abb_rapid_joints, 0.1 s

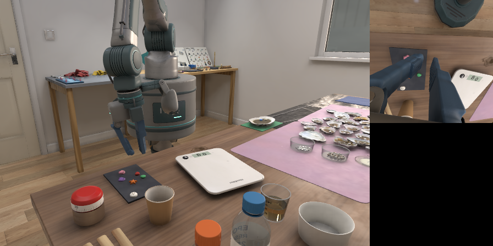R joints 24 45 109 11 30 -42, 494 -184 59, -2 12 -99, -12 99 12, 20. Torso joints 206. Base. Camera 1151 -275 346, -90 31 -31, 33 94 0
MoveAbsJ [24.4,45.3,109.4,11.3,29.6,-41.7], vmax, fine, tool0;
g_MoveTo 19.6;
Set_torso [205.8];
Set_base [0.0,0.0,0.0];

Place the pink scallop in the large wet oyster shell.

MoveAbsJ [27.8,49.6,103.1,11.1,31.1,-40.7], vmax, fine, tool0;
Set_base [0.2,0.1,0.0];
